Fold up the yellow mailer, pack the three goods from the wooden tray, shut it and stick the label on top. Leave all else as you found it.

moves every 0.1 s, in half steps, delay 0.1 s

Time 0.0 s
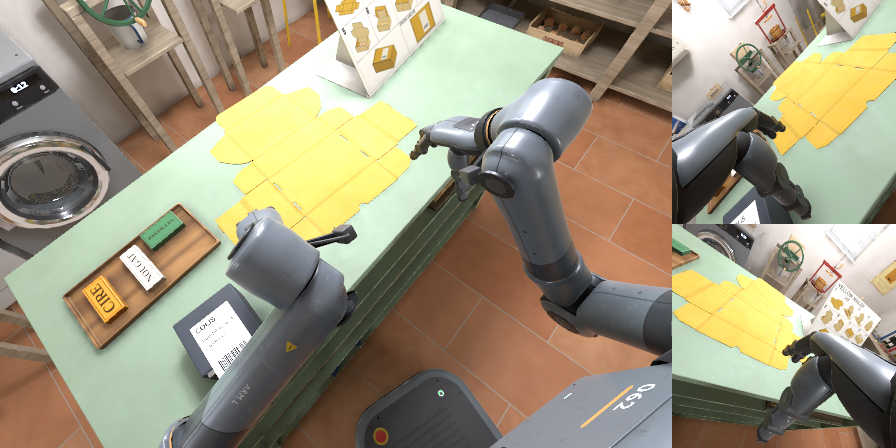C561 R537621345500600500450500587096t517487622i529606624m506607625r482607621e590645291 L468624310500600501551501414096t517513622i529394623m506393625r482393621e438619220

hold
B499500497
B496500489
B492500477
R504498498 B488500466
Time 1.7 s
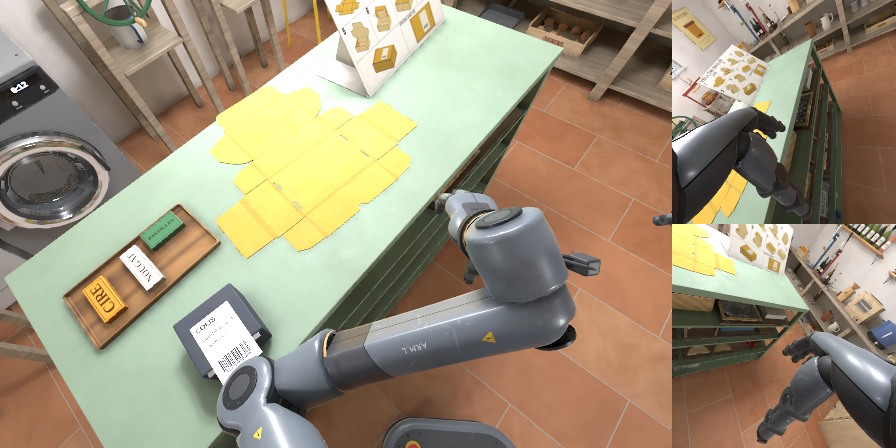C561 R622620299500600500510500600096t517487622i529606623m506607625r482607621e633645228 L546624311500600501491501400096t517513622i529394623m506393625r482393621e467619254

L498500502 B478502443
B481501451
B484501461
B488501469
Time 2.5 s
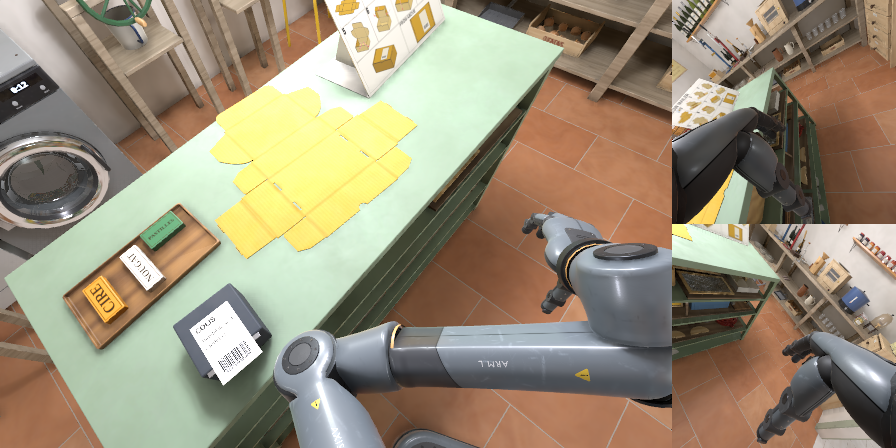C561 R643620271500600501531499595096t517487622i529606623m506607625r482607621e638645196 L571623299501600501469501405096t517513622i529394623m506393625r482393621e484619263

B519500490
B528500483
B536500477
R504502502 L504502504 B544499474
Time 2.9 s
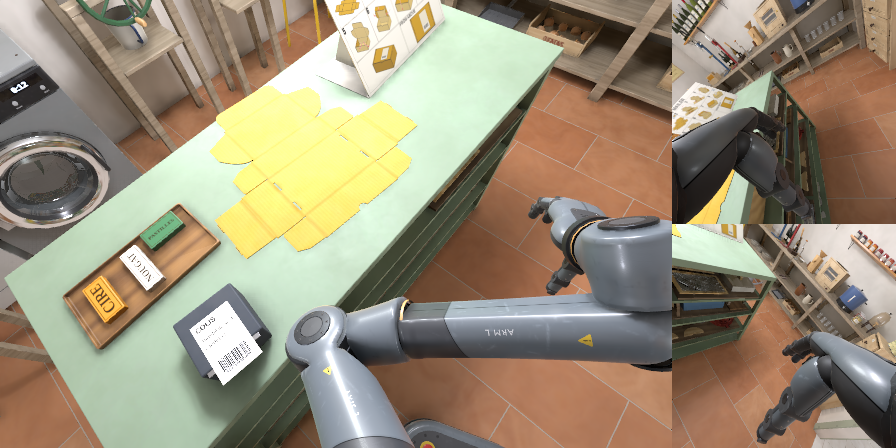C561 R648620277500600501534499594096t517487622i529606623m506607625r482607621e641645201 L577623308501600501467501406096t517513622i529394623m506393625r482393621e488619271

B550499471
B556498469
B561498467
R504502502 B564498466
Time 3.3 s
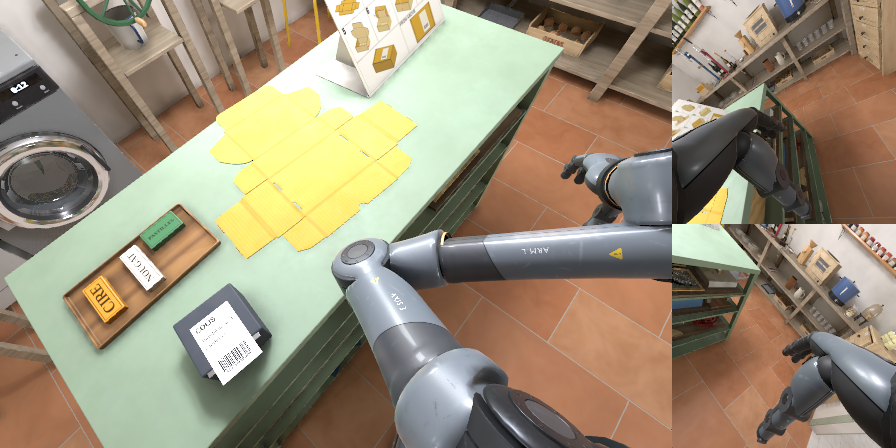C561 R664620291500600501542499591096t517487622i529606623m506607625r482607621e650645215 L596623328501600501459501409096t517513622i529394623m506393625r482393621e503619297

B567498466
B568497464
B568497464
B568497466
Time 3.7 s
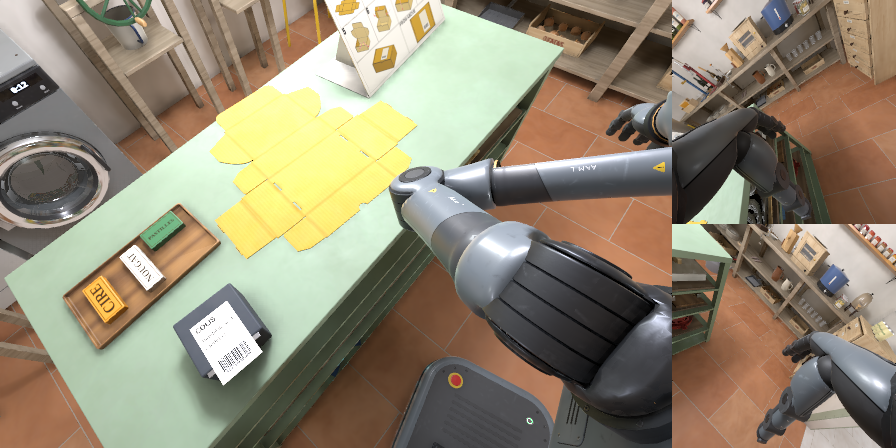C561 R687621307500600500551500586096t517487622i529606623m506607625r482607621e664645233 L622624351501600500450501414096t517513622i529394623m506393625r482393621e526619329

B566497468
B562498470
B557498473
B551498475
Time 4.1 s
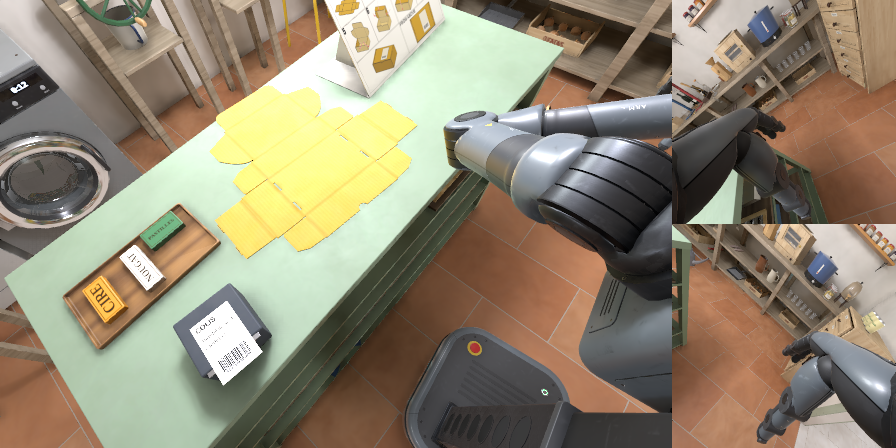C561 R710621321500600500559500581096t517487622i529606623m506607625r482607621e680645249 L650624371501600500441501419096t517513622i529394623m506393625r482393621e552619359

B545498478
B538499484
R496498500 B530499488
B522499490
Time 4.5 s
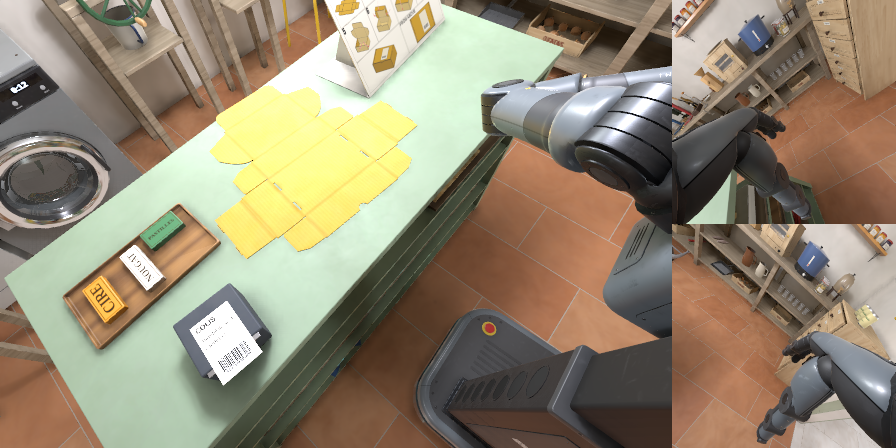C561 R726621328500600500564500576096t517487622i529606623m506607625r482607621e692645259 L669624382501600500436501423096t517513622i529394623m506393625r482393621e573619378

B513499494
B504499500
B500499505
B499499510
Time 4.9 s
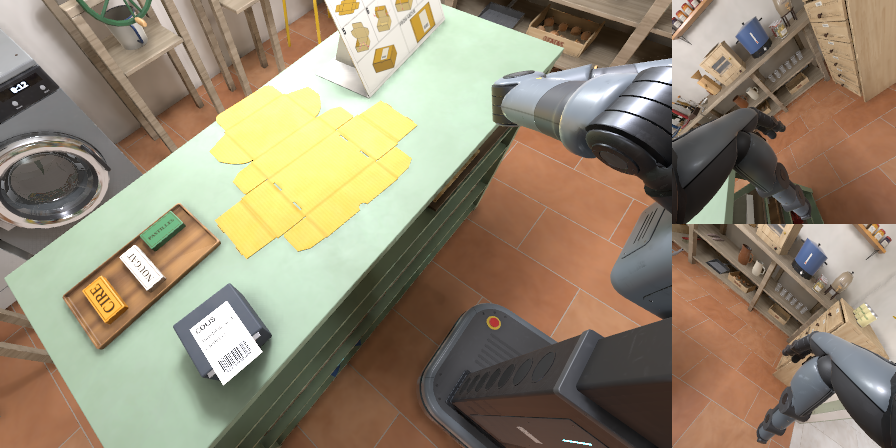C561 R729621331500600500565500576096t517487622i529606623m506607625r482607621e696645263 L673624385501600500435501424096t517513622i529394623m506393625r482393621e579619384

B499499517
B499499525
L498500502 B499499532
B498499538
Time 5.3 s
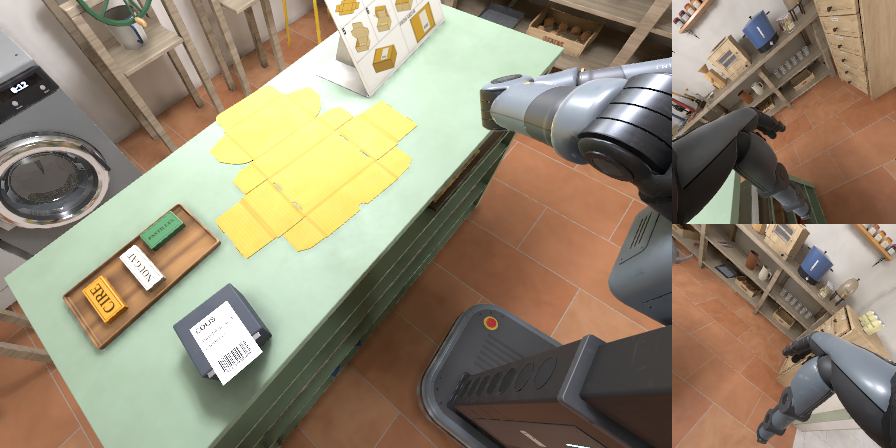C561 R725621337500600500561500579096t517487622i529606623m506607625r482607621e696645267 L666624388501600500440501420096t517513622i529394623m506393625r482393621e573619382

R498498500 B498499543
L498500500 B498499548
B499499554
B499499559
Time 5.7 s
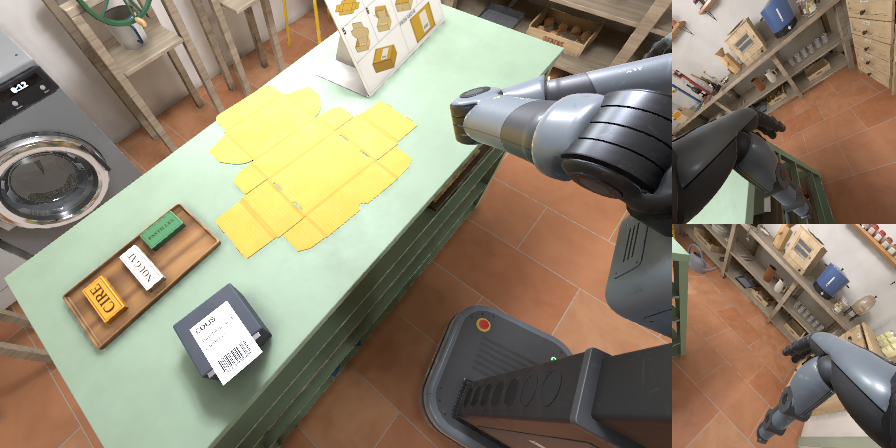C561 R714621351500600500549500587096t517487622i529606623m506607625r482607621e695644277 L649624393501600500452501412096t517513622i529394623m506393625r482393621e558619374

R498500502 B498499564
B497499568
L496498498 B498499571
B498499574
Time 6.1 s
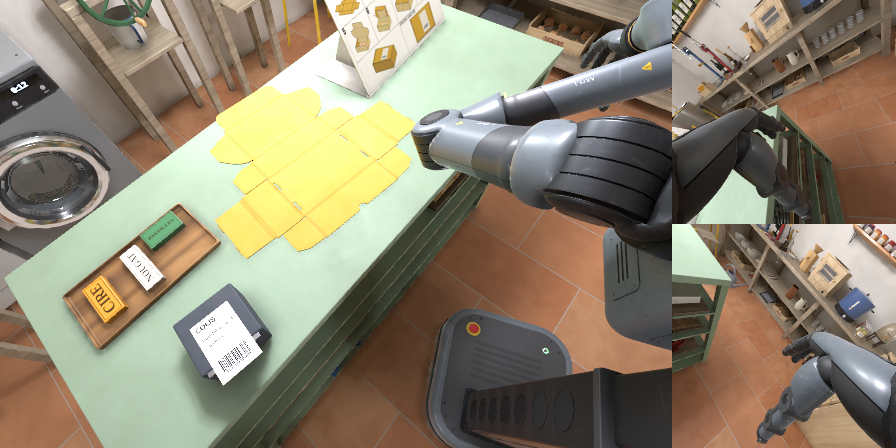C561 R695621369500600500531500595096t517487622i529606623m506607625r482607621e692644292 L623624397501600501470501405096t517513622i529394623m506393625r482393621e539619361

B498499578
B498499580
B498499581
B498499582
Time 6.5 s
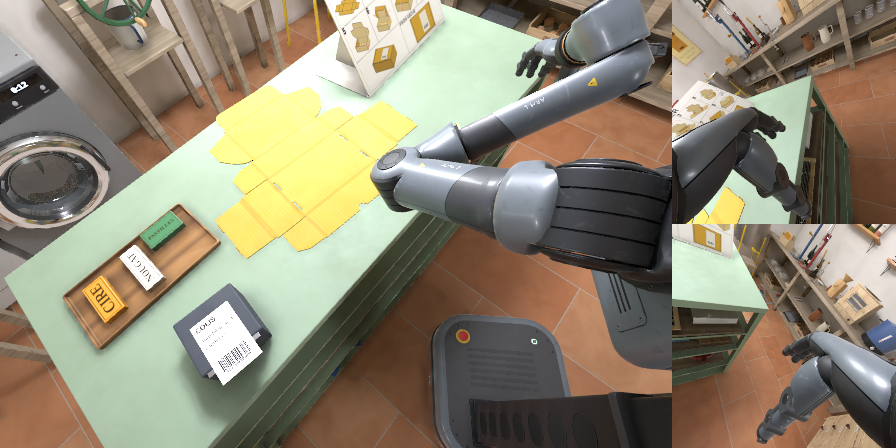C561 R669621385500600500507500600096t517487622i529606623m506607625r482607621e685644309 L592624394501600501494501400096t517513622i529394623m506393625r482393621e519619339

B498499583
B498499583
B498499582
B498499581
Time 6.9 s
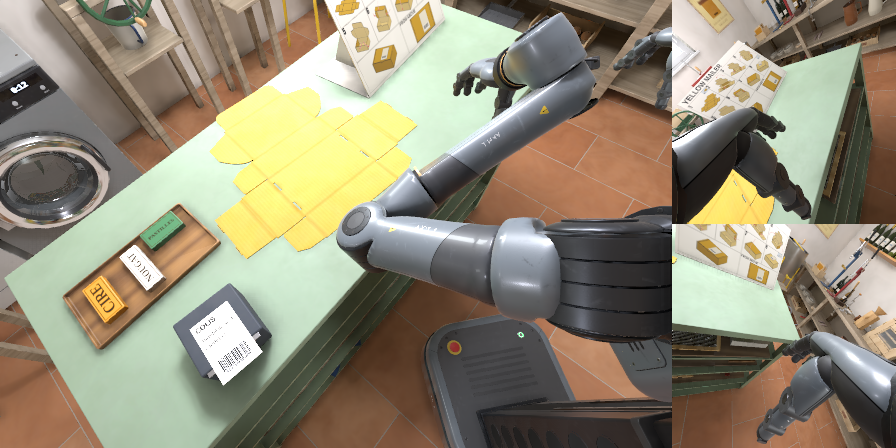C561 R638621394500600500481500598096t517487622i529606623m506607625r482607621e673644325 L561624384500600501520501402096t517513622i529394623m506393625r482393621e505619312

B498499580
B498499577
B498499574
B498499571
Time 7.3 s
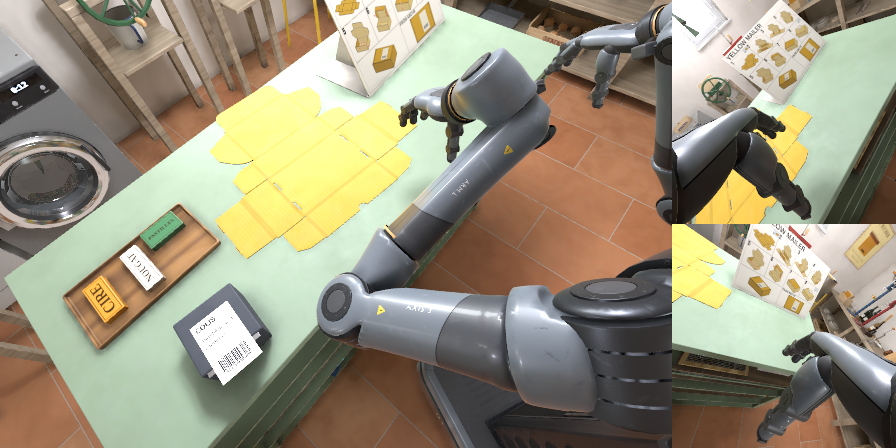C561 R607621395500600500458500591096t517487622i529606623m506607625r482607621e658644336 L535624366500600501543501410096t517513622i529394623m506393625r482393621e498619283

B499499567
B499498563
B499498559
B499498554
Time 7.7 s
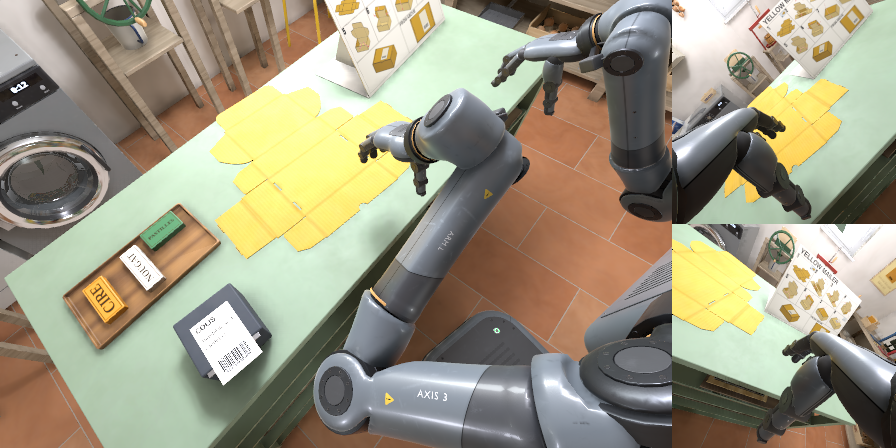C561 R582621390500600500440500580096t517487622i529606623m506607625r482607621e643644343 L517624347500600501560501420096t517513622i529394623m506393625r482393621e497619258

L502500500 B499498547
R502500500 L502500502 B499498542
B500498536
B500498530
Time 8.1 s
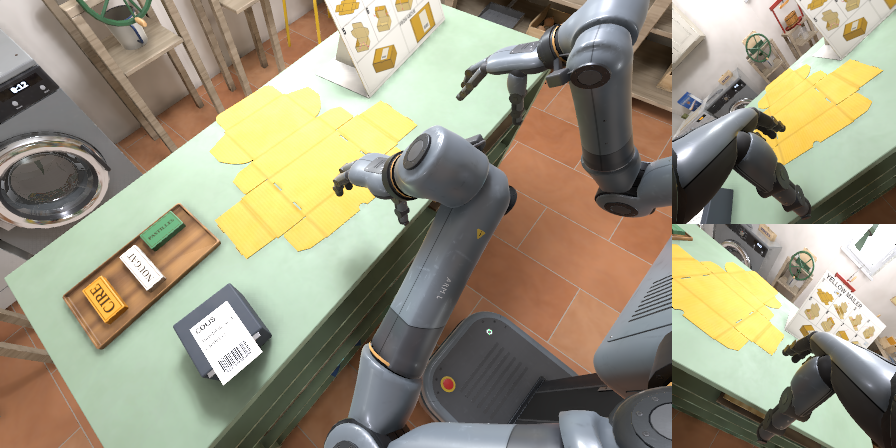C561 R565621384500600500430500571096t517487622i529606623m506607625r482607621e631644346 L507624332500600501571501430096t517513622i529394623m506393625r482393621e501619240

R502500502 B500498524
B500498517
L502500502 B501498510
hold
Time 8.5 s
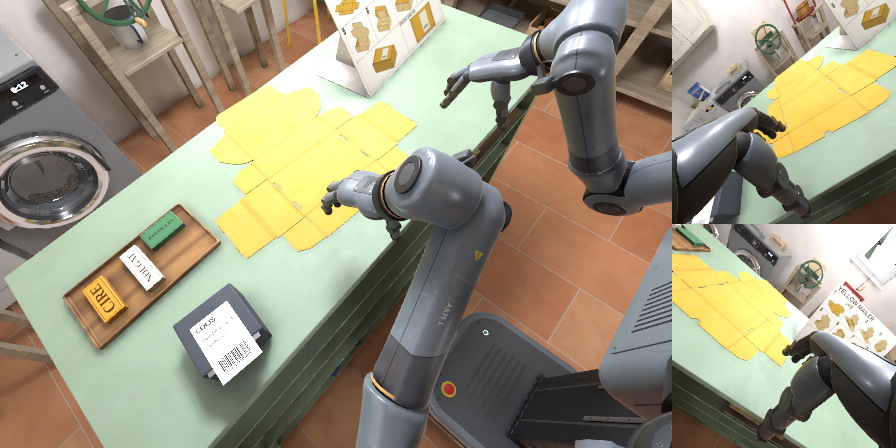C561 R558620380500600500425500566096t517487622i529606623m506607625r482607621e626645347 L503624325500600501575501434096t517513622i529394623m506393625r482393621e503619231

hold
hold
L500498498
hold
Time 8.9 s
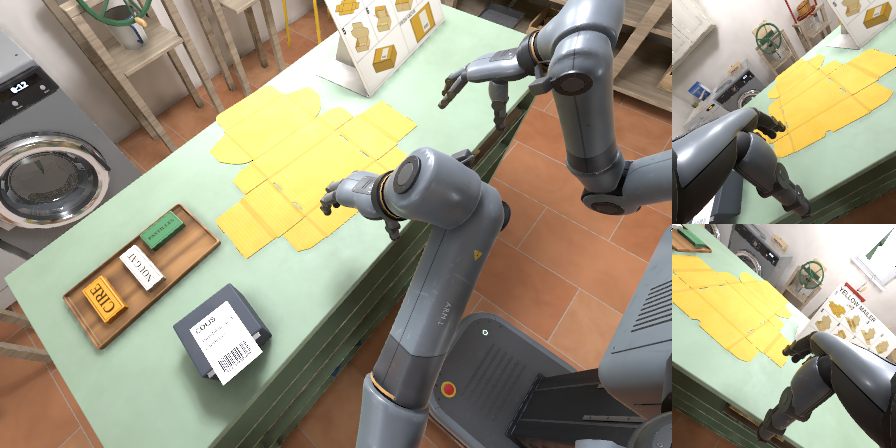C561 R558621381500600500425500566096t517487622i529606623m506607625r482607621e625645347 L503624326500600501576501435096t517513622i529394623m506393625r482393621e503619231

hold
B500500500
Lt507496501i500497499m500499500
Lt537474501i501488494m500491498r500496499
Lt558444488i503473483m500475493r499487495
Lt551419468i504468476m500462483r497473485
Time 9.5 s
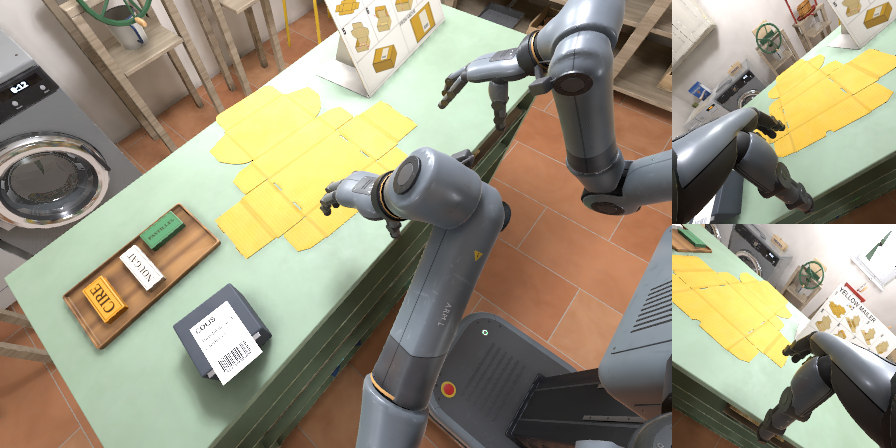C561 R557621381500600500425500566096t517487622i529606623m506607625r482607621e625645347 L503623325500600501576501435096t529506624i529391622m506391624r482392621e503619231

Lt511412454i503476481m500470484r497470480
Lt483435462m500481485
Lt480469482m500491491
Lt488491496i500497497m500497497r500497497
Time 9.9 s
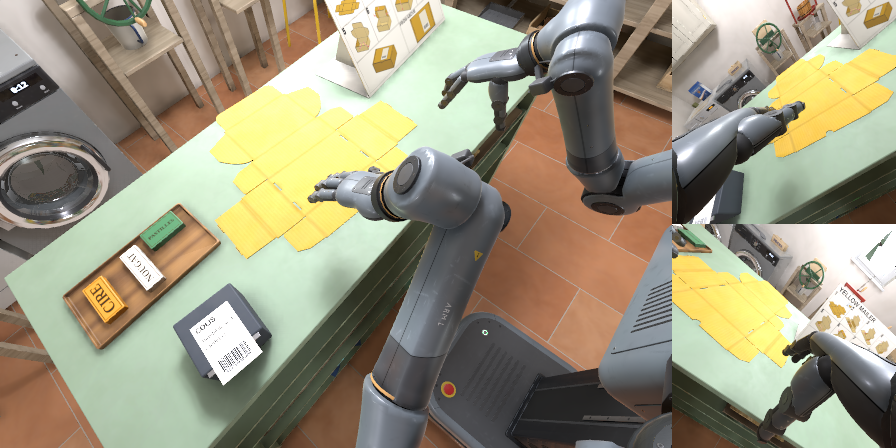C561 R557621381500600500425500566096t517487622i529606623m506607625r482607621e625645347 L503623325500600501576501435036t573409580i533361602m506352607r479360602e503619231

Lt496504508i499506506m500529519r501511509
Lt491511514i498518515m500584516r505554521
Lt482517516i497527519m500606475r509595497
Lt476518512m500576445r507587454
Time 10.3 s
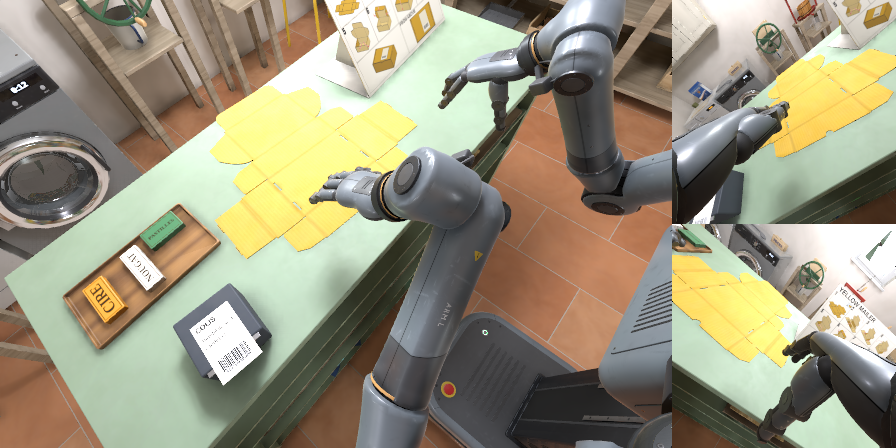C561 R558621381500600500425500566096t517487622i529606623m506607625r482607621e625645347 L503623325500600501576501435013t560405583i532367607m506384624r480376613e503619231

Lt483512506r503548441
Lt490506501i499506502
Lt497503501m500500493
Lt498501499m500499495r500500496
